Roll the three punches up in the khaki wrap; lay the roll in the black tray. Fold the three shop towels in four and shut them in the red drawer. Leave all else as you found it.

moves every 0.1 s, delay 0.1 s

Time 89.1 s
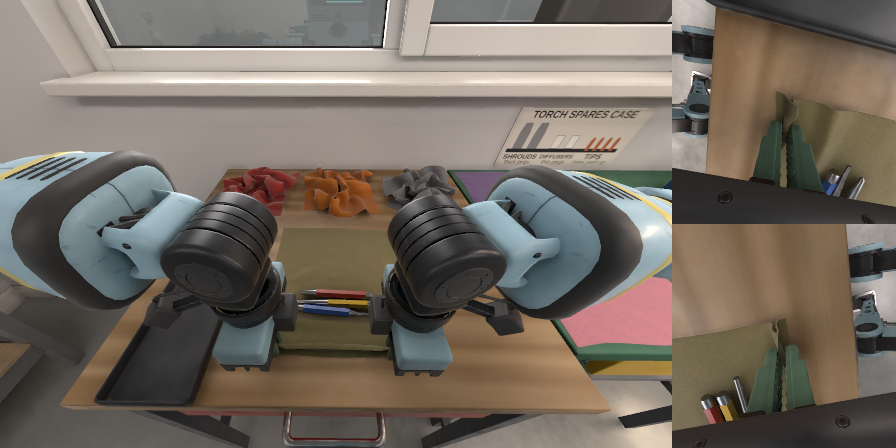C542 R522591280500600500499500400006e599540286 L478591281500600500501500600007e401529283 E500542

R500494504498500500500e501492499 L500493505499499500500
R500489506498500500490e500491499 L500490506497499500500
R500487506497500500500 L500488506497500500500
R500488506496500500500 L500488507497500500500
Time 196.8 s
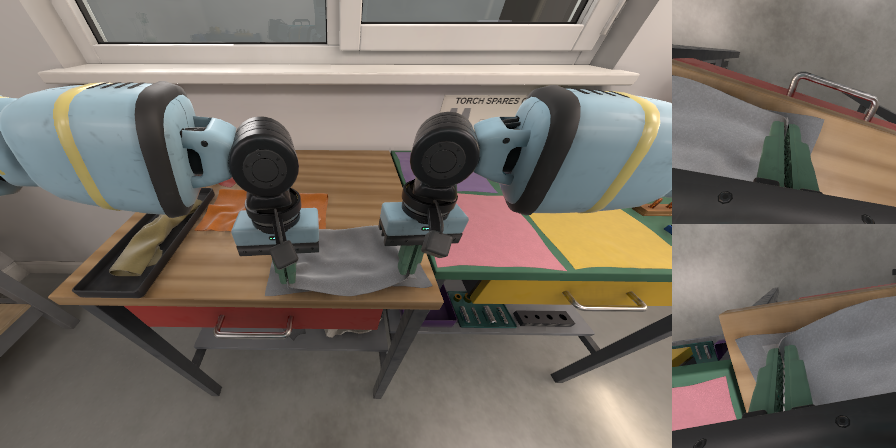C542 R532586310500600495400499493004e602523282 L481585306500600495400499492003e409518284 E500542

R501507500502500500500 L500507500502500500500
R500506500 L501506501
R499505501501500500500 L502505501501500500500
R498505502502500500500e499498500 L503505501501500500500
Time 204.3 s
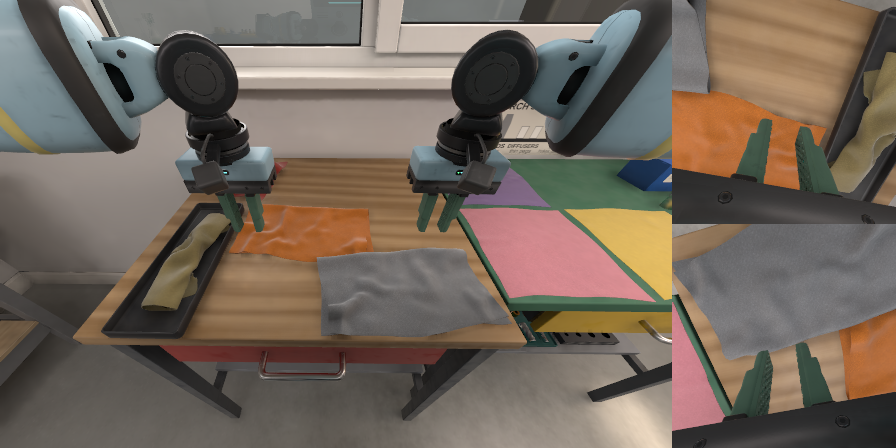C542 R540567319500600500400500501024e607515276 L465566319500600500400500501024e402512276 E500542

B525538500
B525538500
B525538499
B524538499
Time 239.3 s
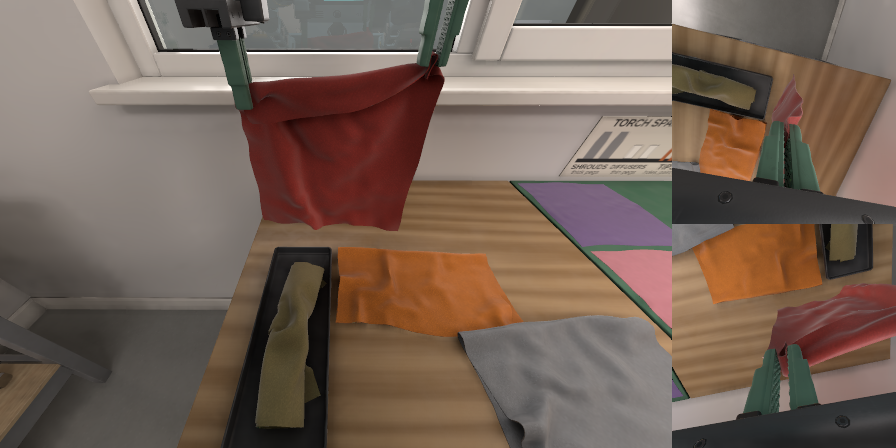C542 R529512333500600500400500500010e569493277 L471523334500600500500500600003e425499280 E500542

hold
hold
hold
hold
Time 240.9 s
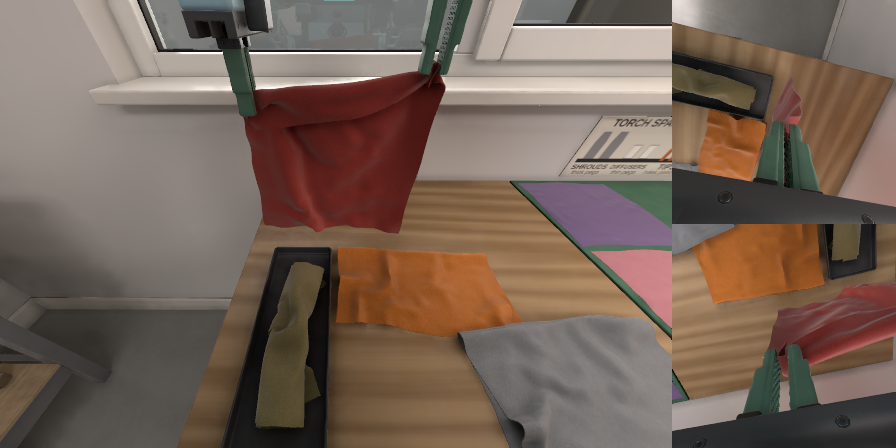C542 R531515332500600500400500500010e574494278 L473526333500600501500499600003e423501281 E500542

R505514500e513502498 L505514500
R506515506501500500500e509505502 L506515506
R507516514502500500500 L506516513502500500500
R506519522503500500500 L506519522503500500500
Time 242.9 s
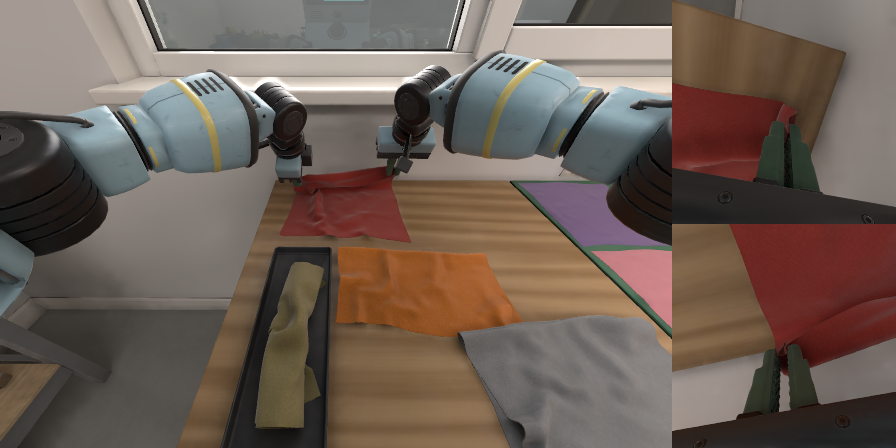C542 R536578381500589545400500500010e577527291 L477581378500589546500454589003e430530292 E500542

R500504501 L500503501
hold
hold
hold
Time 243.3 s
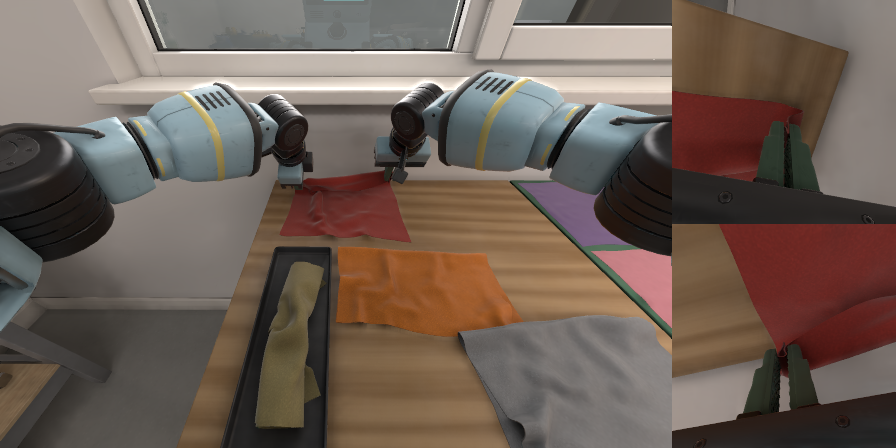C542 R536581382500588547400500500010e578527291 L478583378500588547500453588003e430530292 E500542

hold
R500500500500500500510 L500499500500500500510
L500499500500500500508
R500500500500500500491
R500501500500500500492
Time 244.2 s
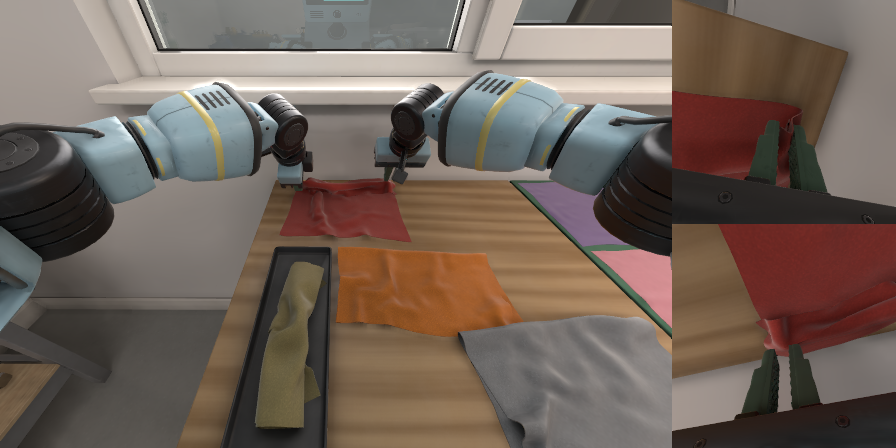C542 R536581382500588547400500500018e578527291 L478583378500588547500453588011e430530292 E500542

R500501500500500500513 L500500500500500500524
hold
hold
R500498500 L500498500
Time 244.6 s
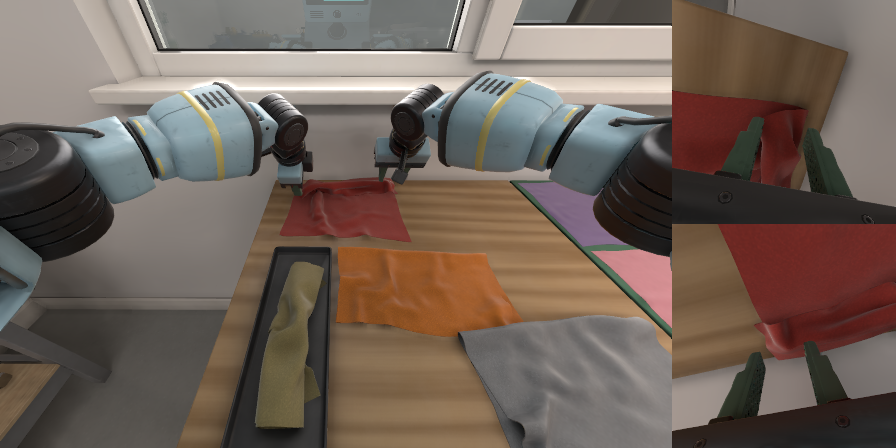C542 R536581382500588547400500500039e578527291 L478583378500588547500453588039e430530292 E500542

R500495499499500500500 L500494500499499499500
R500488498498500500500 L499487498498496498500
R500482496497499500500 L499480496496494497500
R499478495496499500500 L499477495495492496500
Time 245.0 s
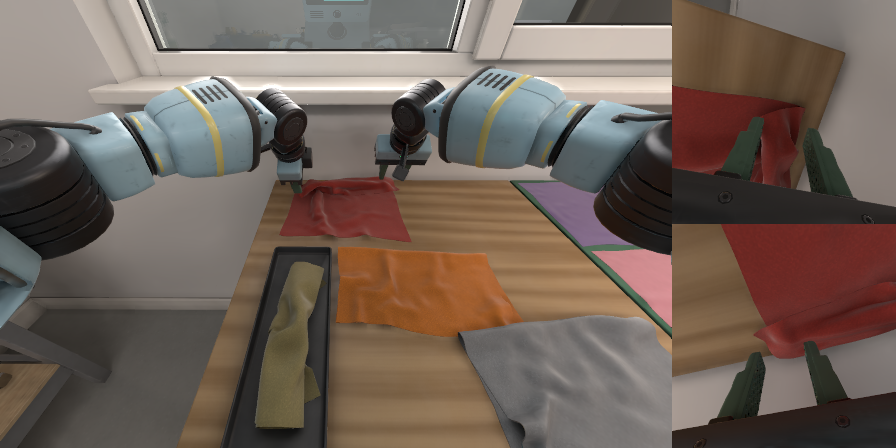C542 R536578381500589545400500500039e577526291 L477579378500589545496455589039e431528291 E500542

R499479494496500500500 L500478494495491496500
R500485494496500500500 L500482494495490496500
R501491493495500500500 L499488493495489495500
R500495491495501500500 L499493491495488495500
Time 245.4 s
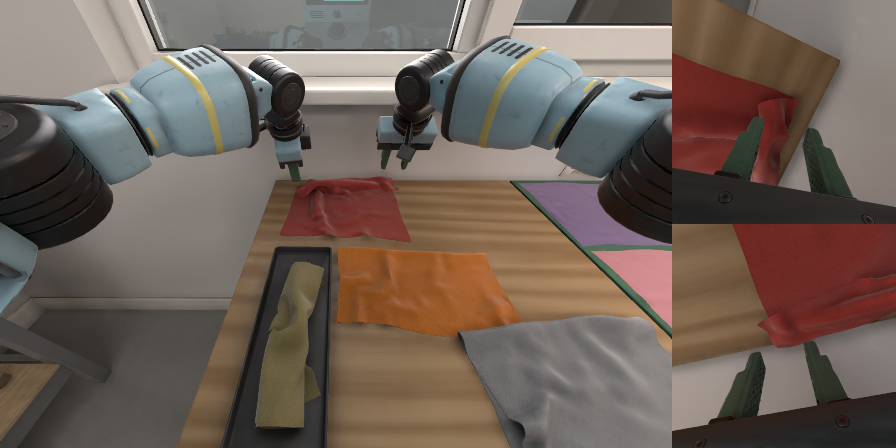C542 R536570378500592540400500500039e575523290 L477570375500593538480463591039e433525291 E500542

R499497488495501500500e501493498 L498495490495487496500
R500498485495501500500e505492497 L499496488495486495500
R501498482494502501500 L500496485495484495500
R500499481494503501500 L499498484495483495500e493492497
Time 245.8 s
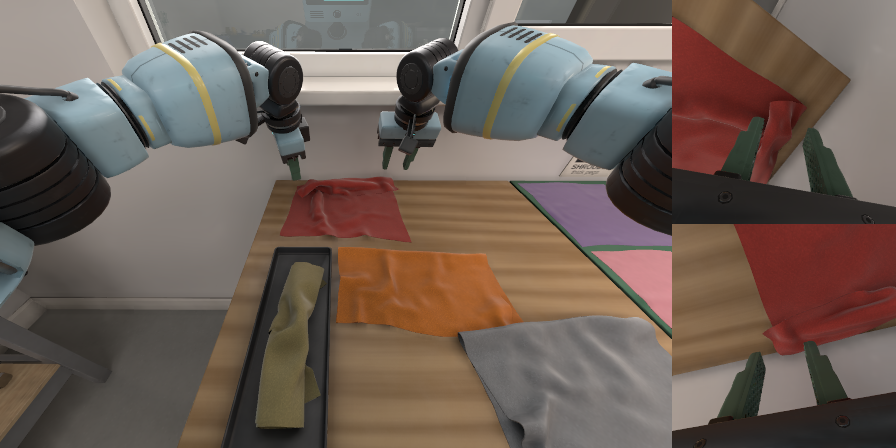C542 R536569373500595532400500501039e577520289 L476568370500595531459472587039e432524291 E500542

R499499480494502501500 L500498483495483495500
R499500479494502501500 L499498482495483495500
R499499480494503501500 L499498483495483496500
R500499480494503501500 L499499484495483496500
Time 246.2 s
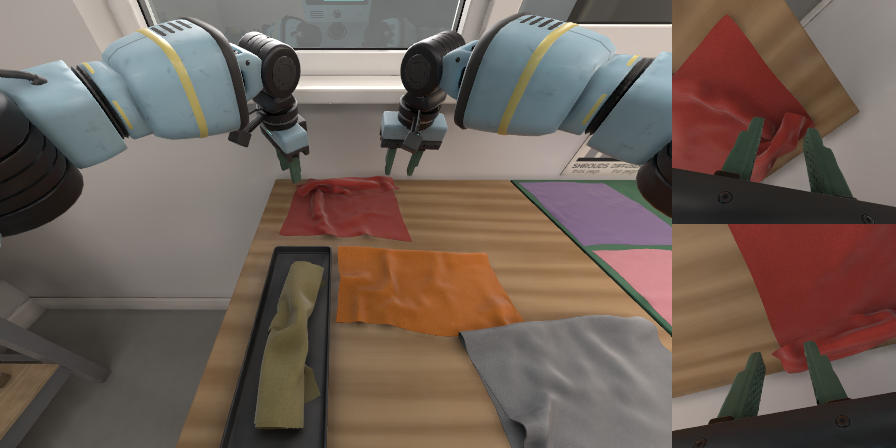C542 R535567363500597523400498506039e582518288 L476566362500597523434483573039e428520289 E500542

R500500482494502500500e506494496 L500499485495483496500
R500501483495502500500 L500500486495484497500
R499502483495503501500 L500502486495484498500
R500505483494503501500 L500505486495484498500
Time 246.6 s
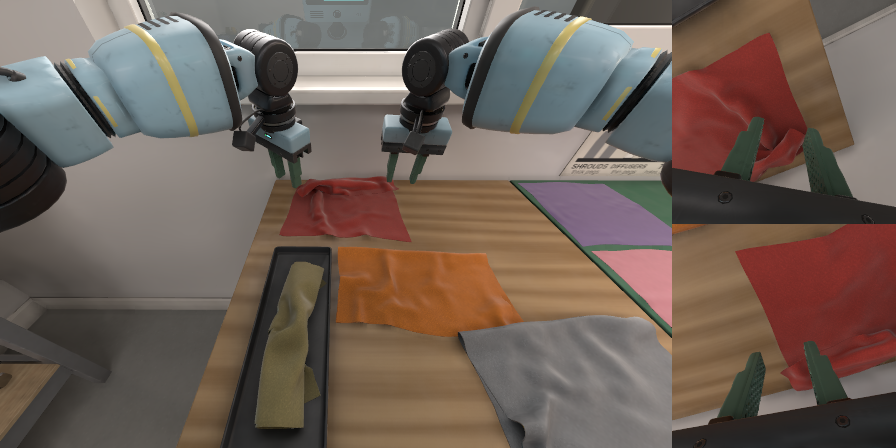C542 R536568356500599517400499509039e585517287 L476567356500599516419490557039e426520289 E500542

R500507483494502500500 L501507487495484498500
R499510483494502500500 L500509487494484498500
R499511484494503500500 L500511486494484498500
R500512485495503500500 L500512487495484499500
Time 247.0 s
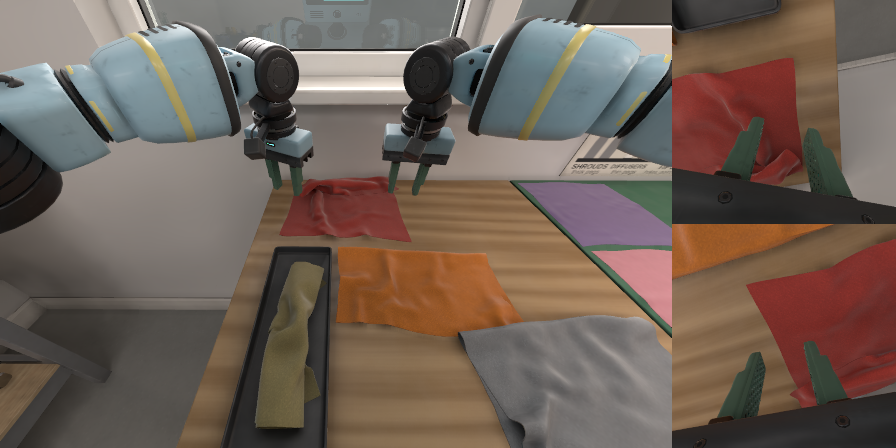C542 R535571348500600508401499513039e587518287 L476570350500600508407497536039e424522289 E500542

R500513486496502500500 L500512489496485499500e498501501
R500514487496502501500 L501513490496487499500
R500514489496502501500 L500513491497488500500
R500513492e503502500 L500513493498490500500
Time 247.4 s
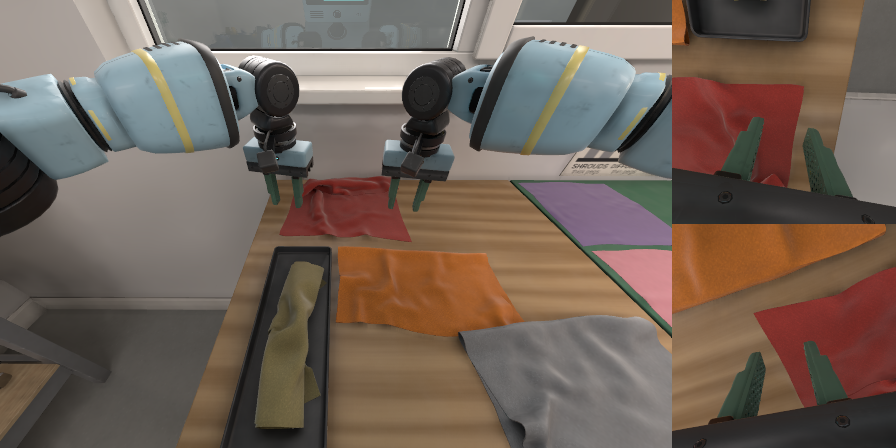C542 R535577342500600502401499517039e590521286 L476575345500600502401500515039e422523289 E500542

R499513494 L500512495499492500500
R499512496 L500513496499494500500
R501514497 L500515497500495500500
R501513498499500500500 L500513498500496500500
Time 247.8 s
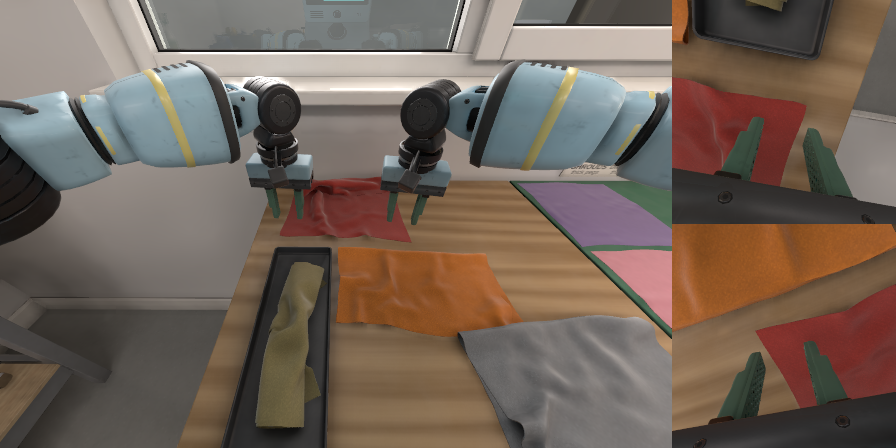C542 R535583340500600501402499518039e591523287 L476581344500600500400500504039e421525290 E500542

R500511499 L500510499500497500500
L500505500
R500501500 L500502500
hold
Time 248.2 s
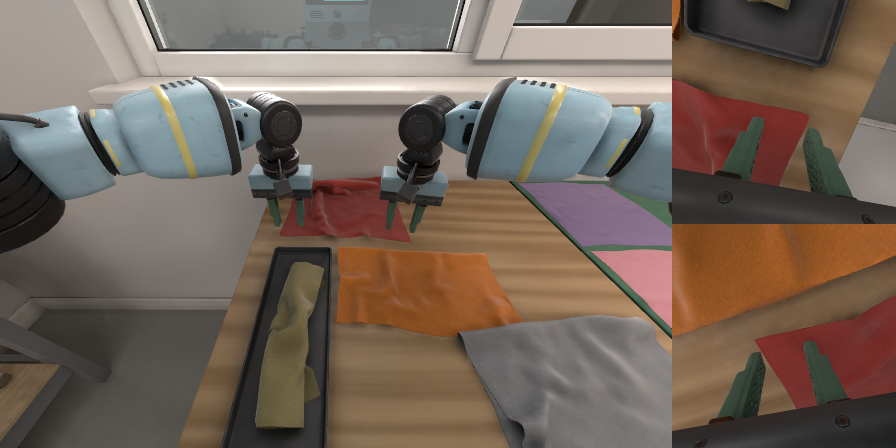C542 R535586340500600500402500518039e591524287 L476585343500600500400500500039e420527290 E500542

hold
R500503500 L501503499
R499506499 L502506499
R499508498500499500500 L502508499
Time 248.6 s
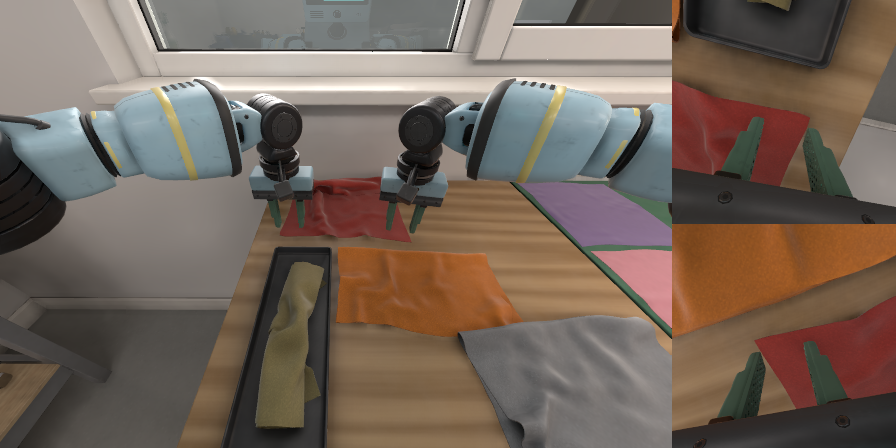C542 R535588339500600500402500518039e591525287 L477586343500600500400500500039e420527290 E500542

R499509498 L503508498500499500500
R499509498 L502508498
R499507498 L501507499
R500505499 L501506500
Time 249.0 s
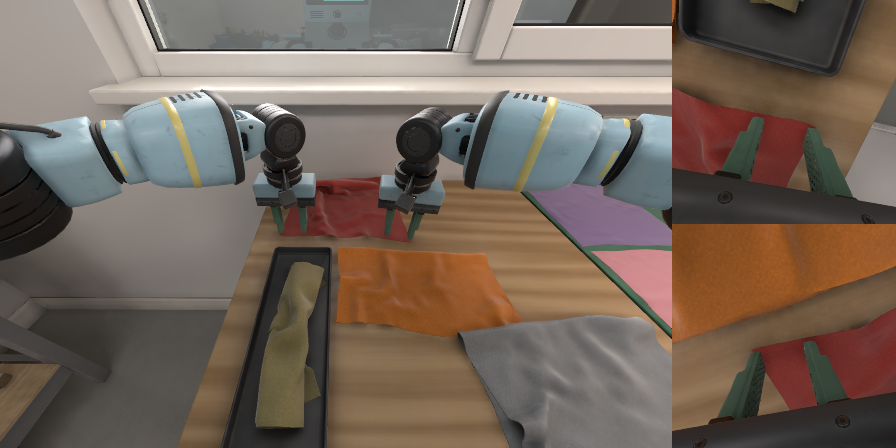C542 R535591339500600500401500517039e592527287 L478590342500600500400500499039e420529290 E500542

R500505500 L500505500
R500504501500499500500 L500504500
L500503500
R500502500
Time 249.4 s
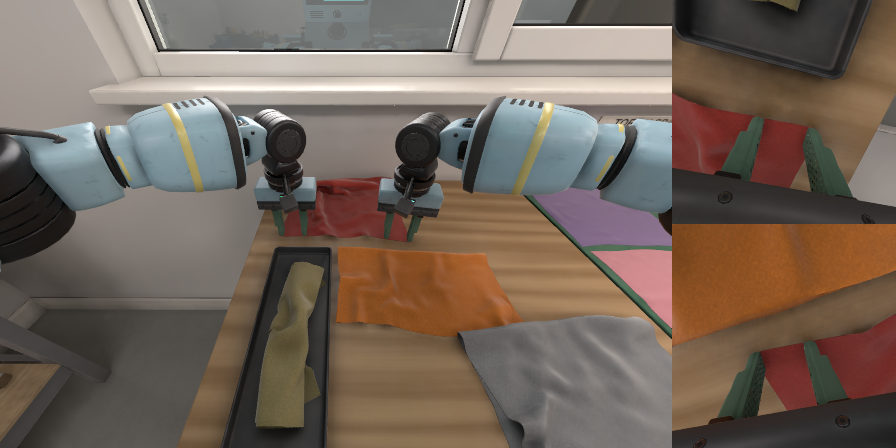C542 R535592339500600500401500516039e592527288 L478591342500600500400500499039e421530290 E500542

hold
hold
R499502500500500500494 L501502500500500500493
R498502501500500500490 L502502500500500500490
R497502501 L502502500
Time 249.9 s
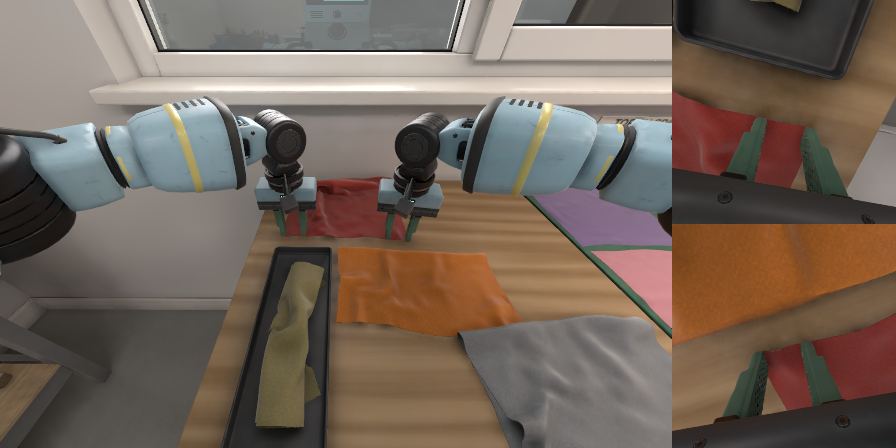C542 R534592339500600500401500516029e591527288 L478591342500600500400500499029e421530290 E500542

R497502500500500500494 L502502501500500501493
R497502500 L503502500
R497502500500500500495 L502502500499500500497
R497502501 L503502500
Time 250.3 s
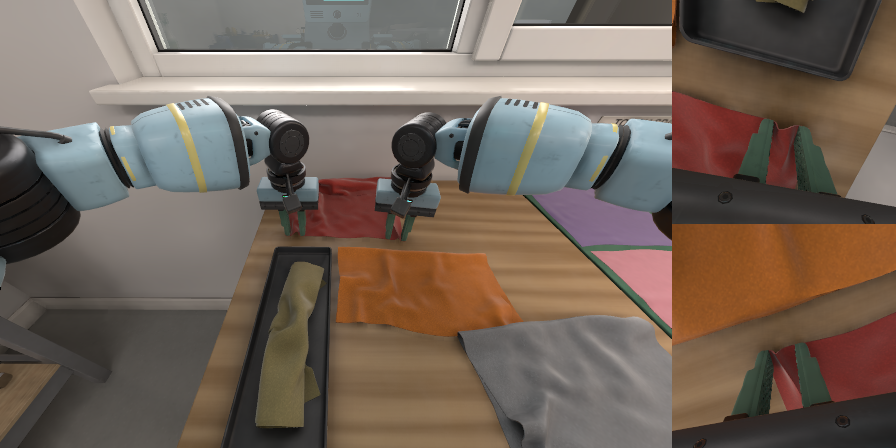C542 R533592339500600500401500516018e590527288 L479591342500600500400500499019e422530291 E500542

R497502501500500500495 L503502500500500500493
R497502500 L503502500
R497502500500500501496 L502502500500500500497
R497502500 L502502501
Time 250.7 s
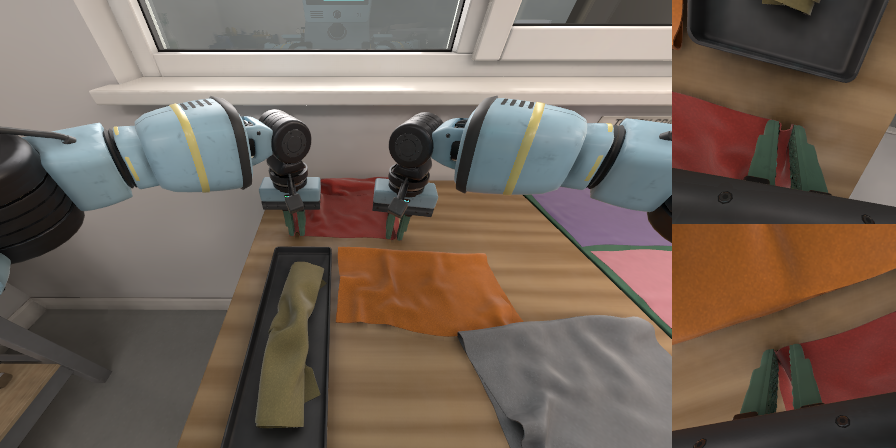C542 R532592339500600501401500516009e590528288 L480591342500600500400500499011e422530291 E500542

R497502500499500500497 L503502501500500500494
R497502501 L503502500500500500494
R497502501e497497500 L503502500500500500495
R497502500 L503502500500501500495
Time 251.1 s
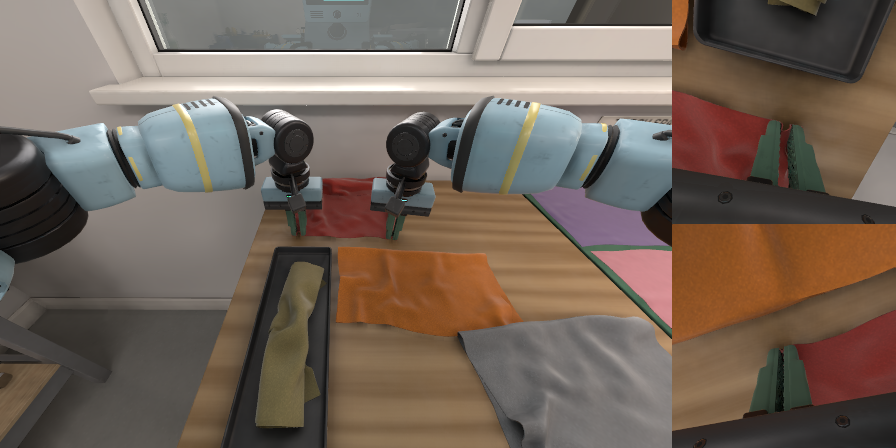C542 R531592339500600500401500516003e588527289 L481591342500600500400500499009e423530291 E500542

R497502500 L503502500500501500495e503496500
Le502497500
hold
hold
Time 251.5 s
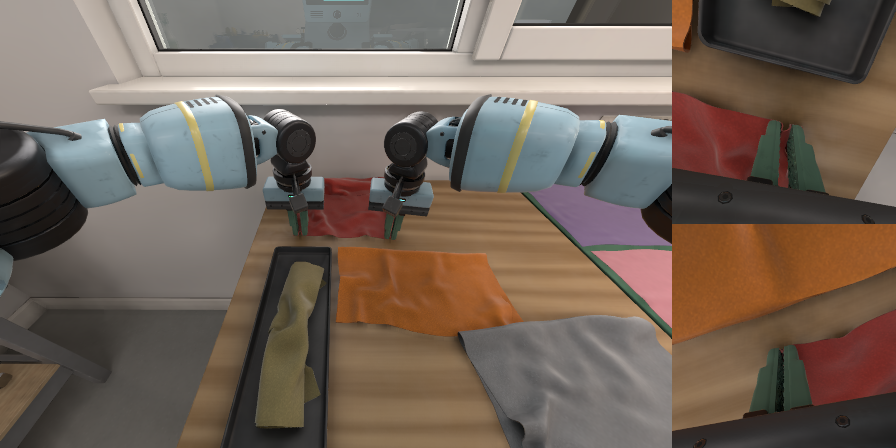C542 R531592339500600500401500516003e588527289 L482591342500600501400500499009e424529291 E500542

hold
R500497501 L500497500
R500491501500499500500 L500491500
R500485500500498500495 L500485500
R500481500 L499481500500501500500
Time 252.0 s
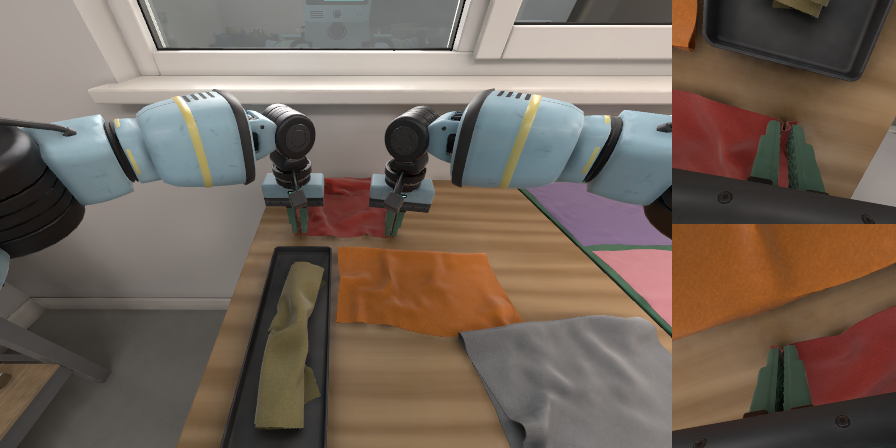C542 R531587339500600500401500514002e588525288 L482586342500600500400500500009e424528290 E500542

R500477500500498500500 L499477500
R500473500500497500500 L499473499
R500468500500497500500e497482496 L499468498
R500464500500497500500 L499464498
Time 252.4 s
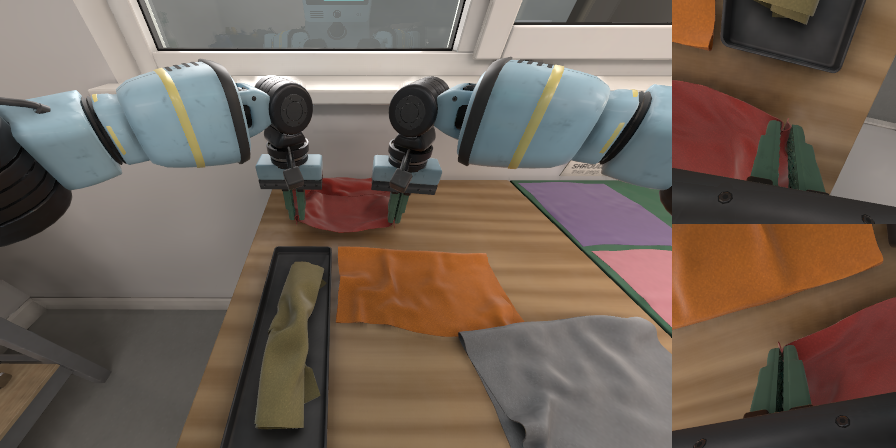C542 R531577339500600500401500511002e587520287 L481576342500600500400500500009e424522289 E500542

R500461500500497500500 L499462498e505480496
R500461500500497500500 L498462498e504481495
R500461499500497500500 L498461497e505481495
R499460498500497500500 L498460496e505481494
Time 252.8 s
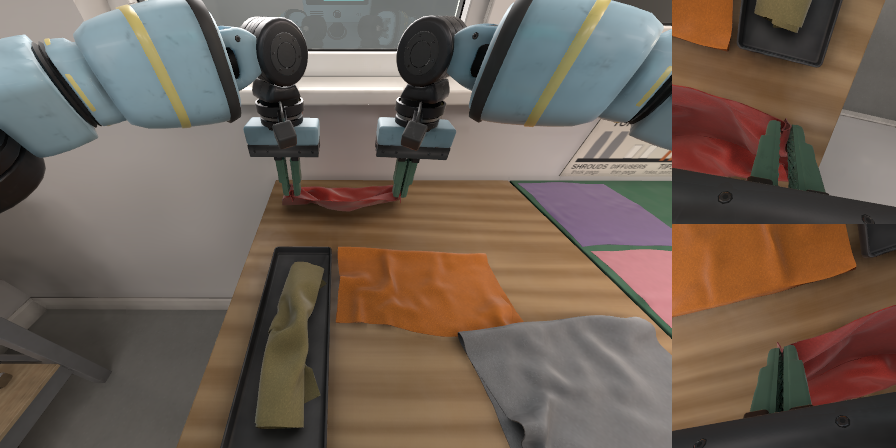C542 R531560339500600500400500507002e585512285 L480559341500600500400500500009e425514287 E500542

R499459496500497500500 L498458495e506481494
R498457495500497500500 L498457494e506481493
R499458494500497499500 L498458493e507481492
R499460493500497499500 L498459492e508481492
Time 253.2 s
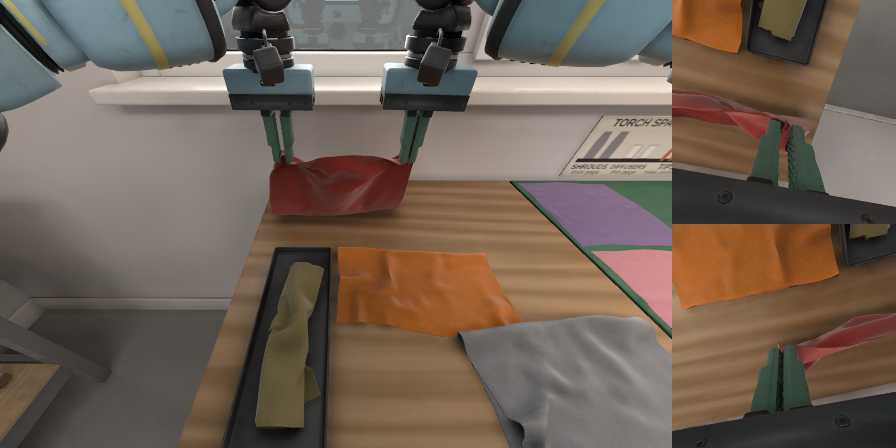C542 R530539337500600500400500502002e581504283 L479538338500600500400500501009e428506284 E500542

R498462493 L498462492e508483492
R498464492500499500500 L498464493e510484492
R499467492 L499467493499500500500e511487492
R500468492 L499468492e512486493
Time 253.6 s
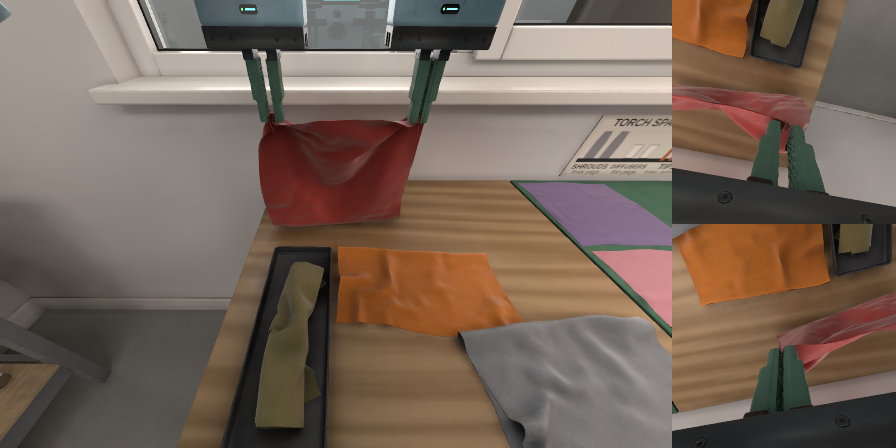C542 R530525334500600500400500500002e577498279 L479524335500600500400500500009e432499281 E500542

R499470492 L500470492
R499473492 L499473492
R500478493 L499478493
R500483494 L499483495e507488490
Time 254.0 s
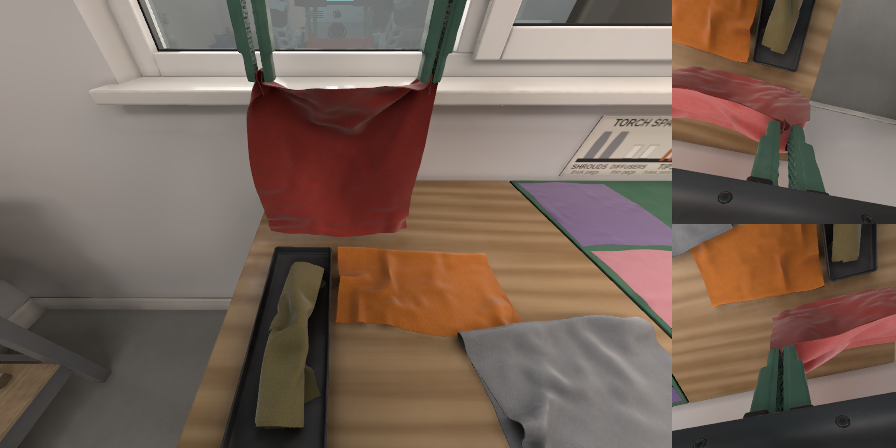C542 R529514331500600500400500500002e572493277 L478513331500600500400500501009e436494278 E500542

R500491497 L500491497
hold
hold
hold
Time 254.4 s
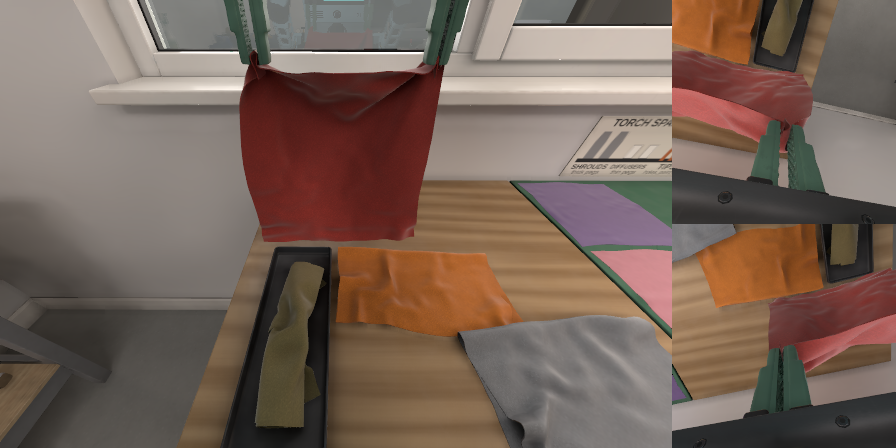C542 R529511330500600500400500500002e571492276 L478510331500600500400500501009e438492276 E500542

hold
L500499500
hold
L500500500
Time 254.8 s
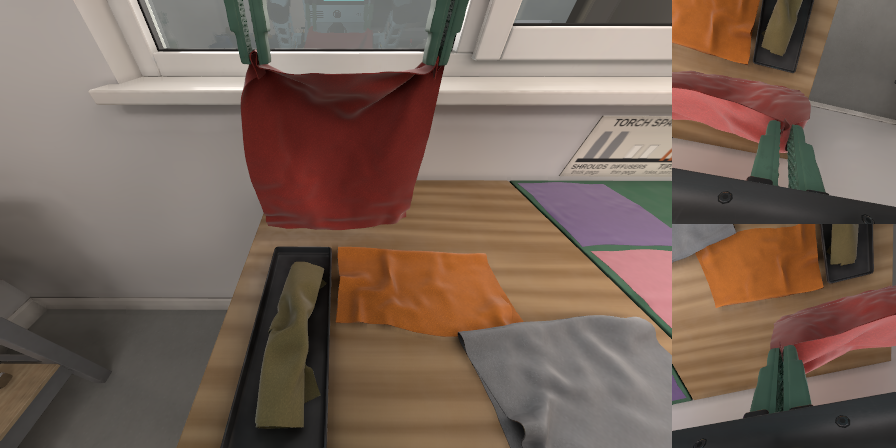C542 R529511330500600500400500500002e571492276 L478510331500600500400500501009e438492276 E500542

hold
hold
hold
hold
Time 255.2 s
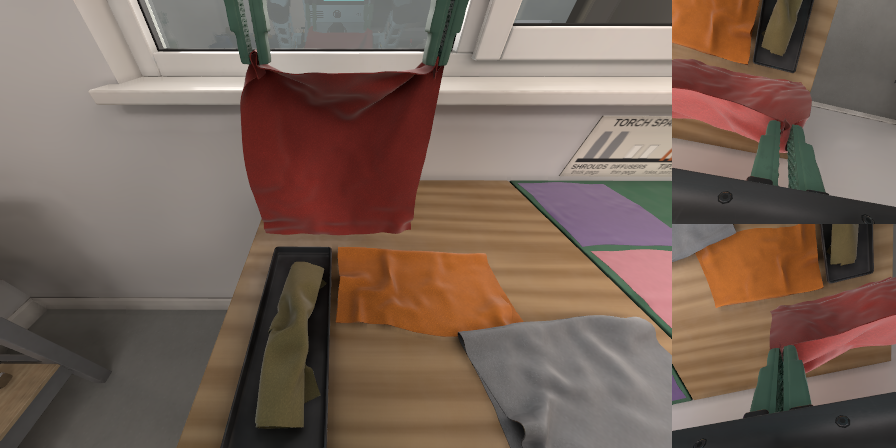C542 R529511330500600500400500500002e571492276 L478510331500600500400500501009e438492276 E500542

hold
hold
hold
hold
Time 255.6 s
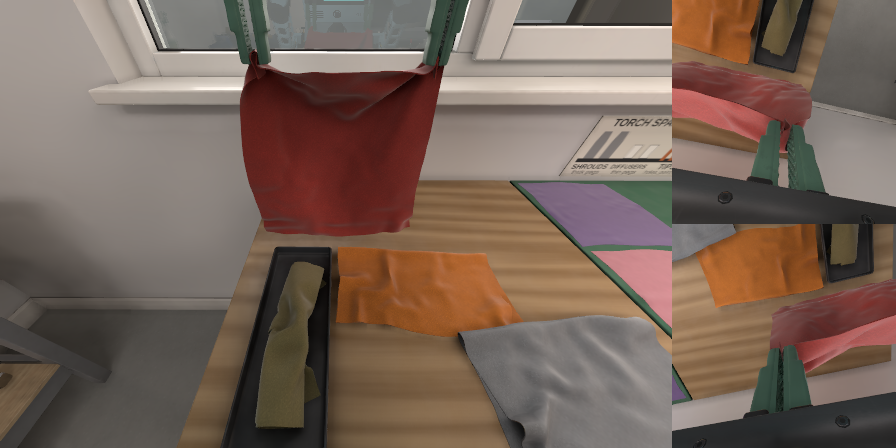C542 R529511330500600500400500500002e571492276 L478510331500600500400500500009e438492276 E500542

hold
hold
hold
hold
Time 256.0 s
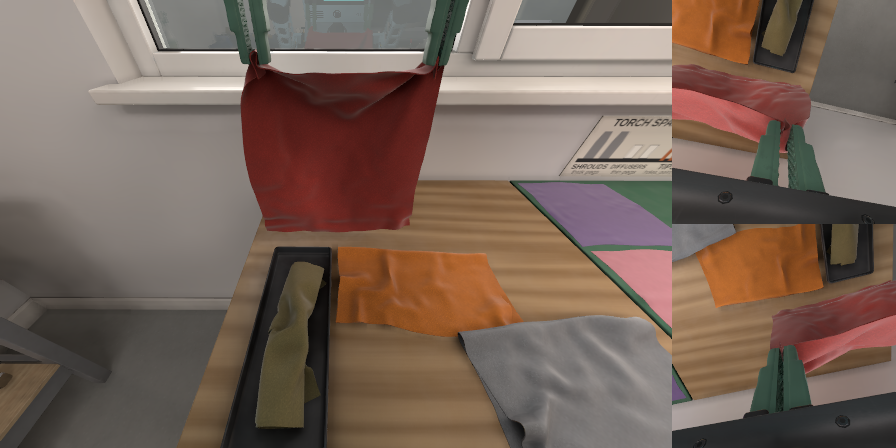C542 R529511330500600500400500500002e571492276 L478510331500600500400500500009e438492276 E500542

hold
hold
hold
hold
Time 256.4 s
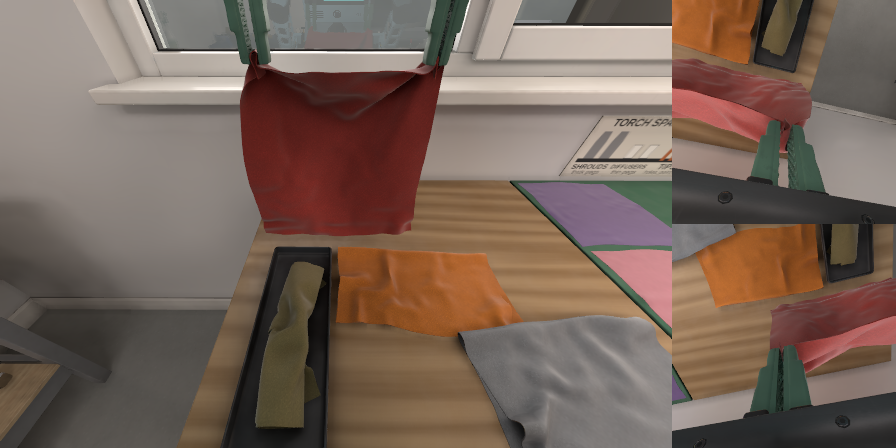C542 R529511330500600500400500500002e571492276 L478510331500600500400500500009e438492276 E500542

hold
hold
hold
hold
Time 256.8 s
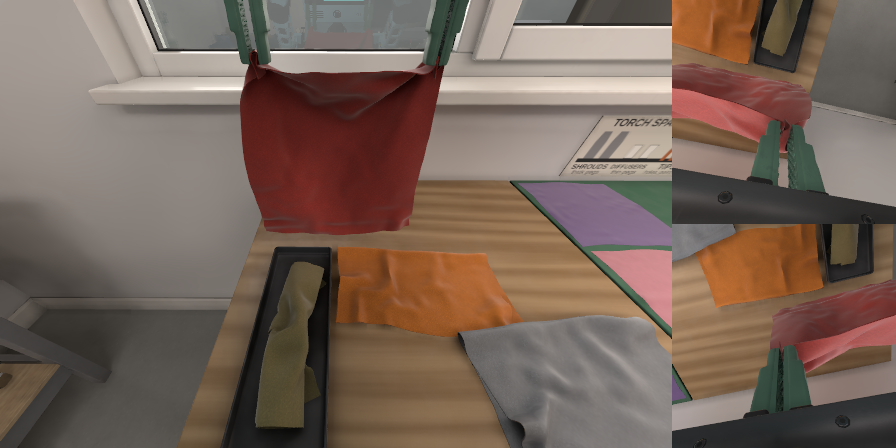C542 R529511330500600500400500500002e571492276 L478510331500600500400500500009e438492276 E500542

hold
hold
hold
hold
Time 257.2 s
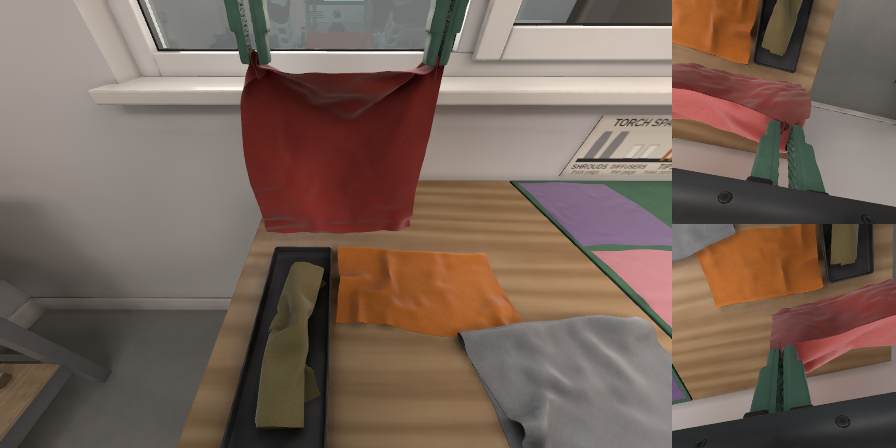C542 R529511330500600500400500500002e571492276 L478510331500600500400500500009e438492276 E500542

hold
hold
hold
hold
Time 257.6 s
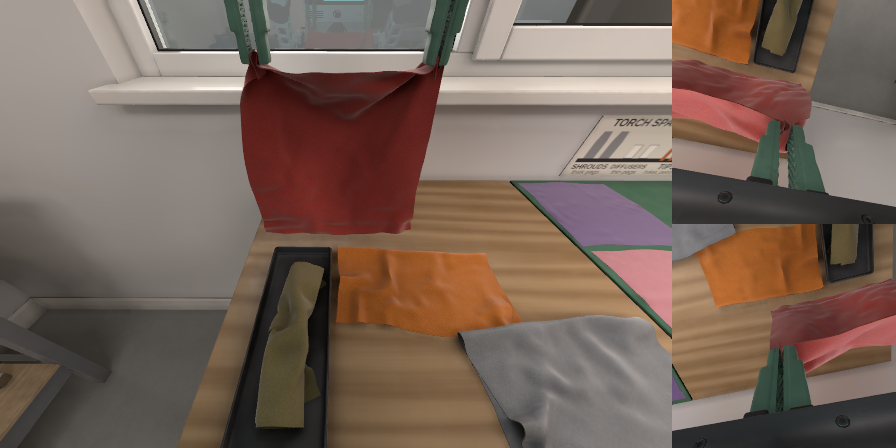C542 R529511330500600500400500500002e571492276 L478510331500600500400500500009e438492276 E500542

hold
hold
hold
hold
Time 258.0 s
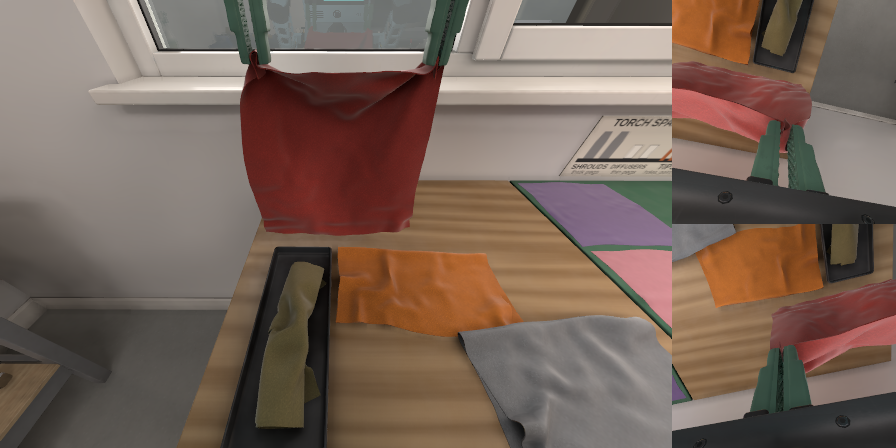C542 R529511330500600500400500500002e571492276 L478510331500600500400500500009e438492276 E500542

hold
L500501500
R500505500 L500506500
R500512501 L500512501
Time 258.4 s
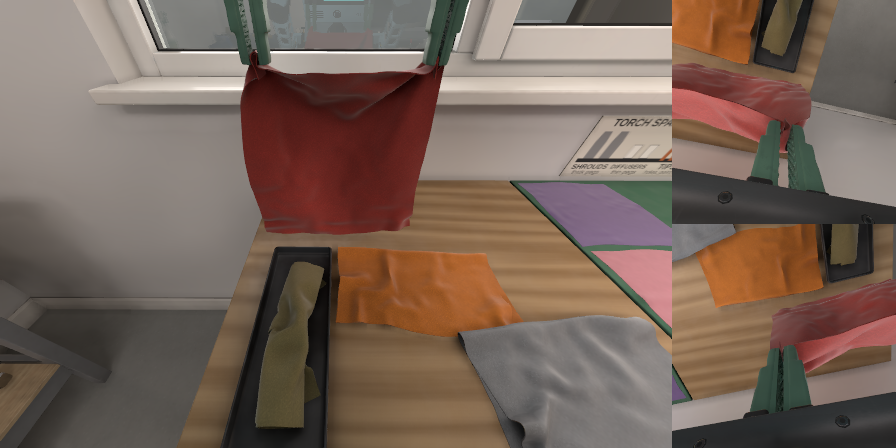C542 R529513330500600500400500500002e572492277 L478512331500600500400500500009e437492276 E500542

R500516502 L500516502
R501518504 L500518504
R501518508501500501500 L500518508501500500500
R500520513e503507504 L501519512502500500500
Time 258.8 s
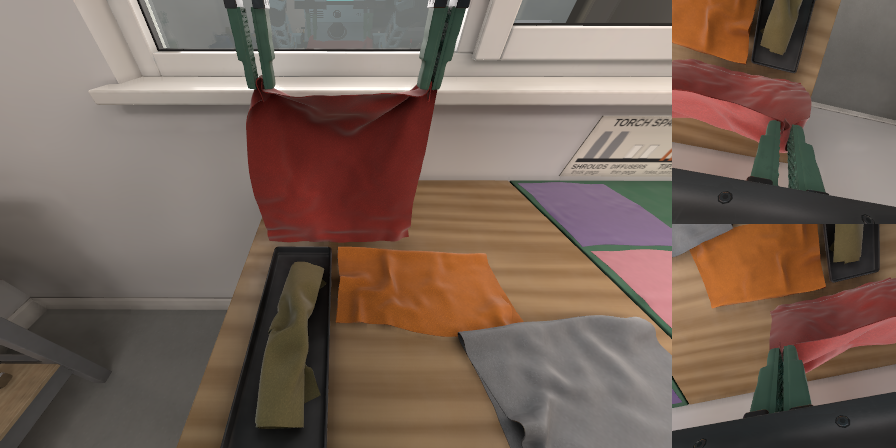C542 R529520332500600500400500500002e576496278 L478519333500600500400500500009e433495278 E500542

R500520518502500500500 L500521518502500500500
R500520522503500500500 L499521522503500500500
R500521523505500500500 L500521523504500500500
R500520523506500500500 L501520523505500500500
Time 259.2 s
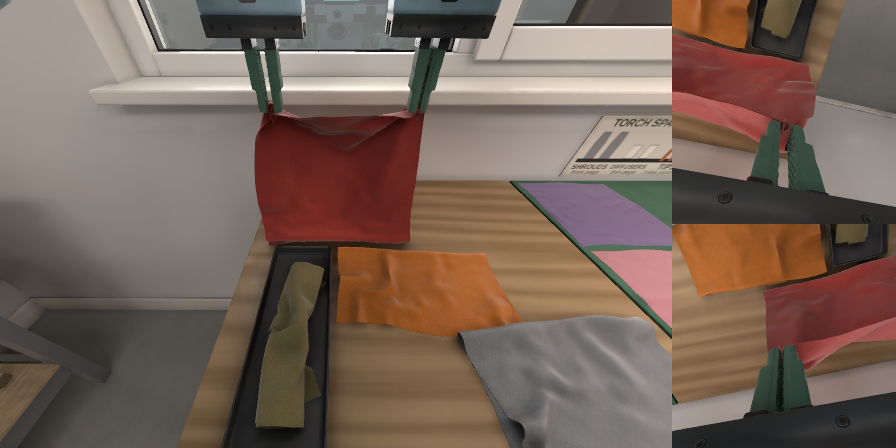C542 R529529341500600505400500501002e575500281 L478528341500600504400500500009e434500281 E500542

R501519523506500500500 L500520523507500500500e501506504
R500519524507500500500 L500520524508500500500
R500520524507500499500 L500519524507500500500
R500520523507500499500 L500521523506500500500
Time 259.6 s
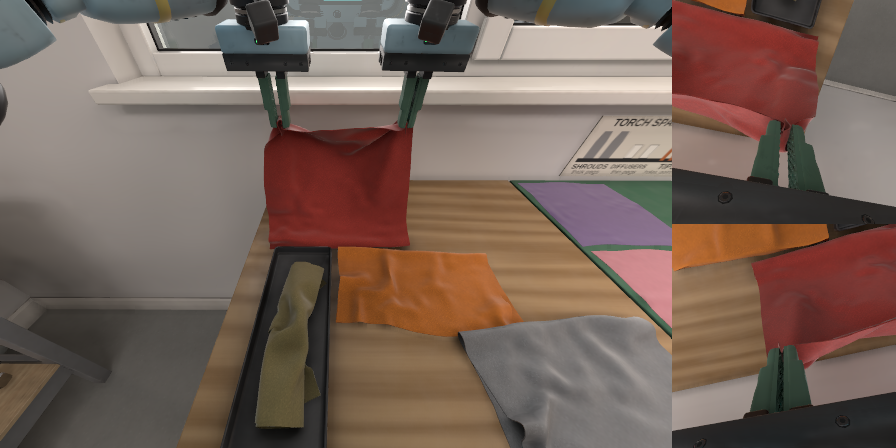C542 R530537351500599514400500500002e574504284 L479536352500599514400500500009e435504284 E500542

R500522523506500500500 L499522523506500500500
R500523523505500500500e496511505 L499523523505500500500
R501524523505500500500e495511506 L500524522505500500500
R501523522505500500500e495512506 L500523521505500500500
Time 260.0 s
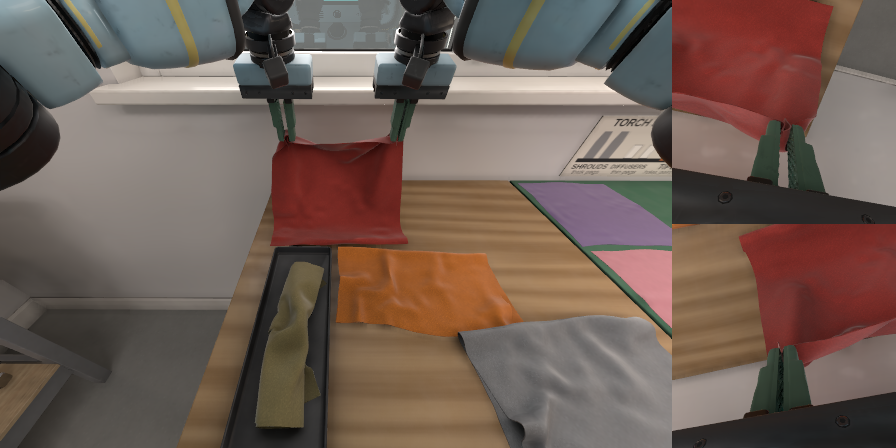C542 R530548361500598522400500500002e572510287 L478546362500598522400500500009e437510286 E500542

R500520518504500500500 L500520518504500500500
R500514514503500500500 L500515514503500500500
R500508508 L500508507
L500502502
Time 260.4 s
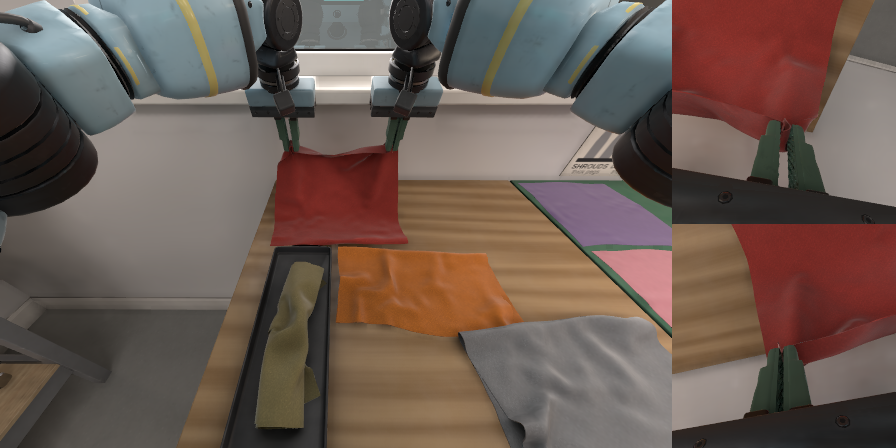C542 R530554367500597526400500501002e570514288 L478553368500597526400500500009e439514288 E500542

hold
hold
hold
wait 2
R500495500501500500500 L500495500501500500500
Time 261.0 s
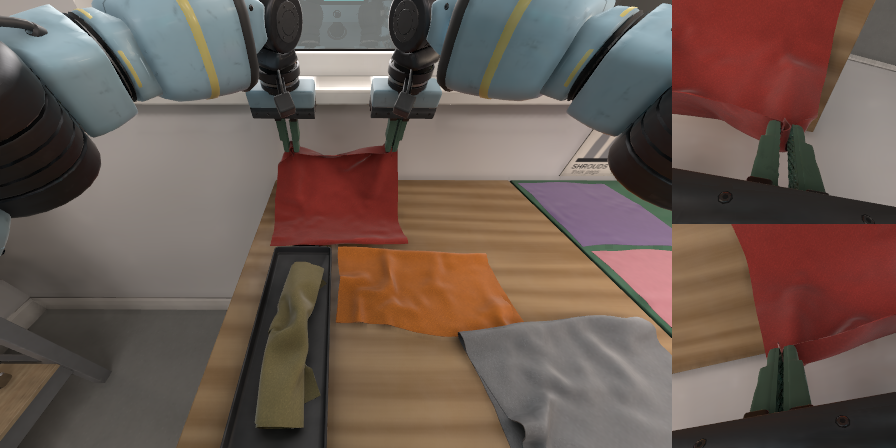C542 R530554367500597526400500501002e570514288 L478553368500597526400500500009e439514288 E500542

R500489500502500500500 L500489500502500500500
R500484499503499500500 L500484500503500500500
R500482499504499500500 L500482500504500500500
R500481500504500500500 L500481500504500500500
